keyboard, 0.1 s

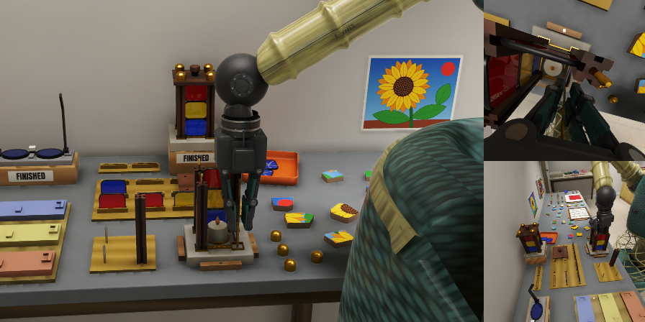R 14 541 1017, 2 99 -11, 99 0 13, 14. Base. Camera 1426, 1 40 92, 100 -3 0

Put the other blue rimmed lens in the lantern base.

> r17
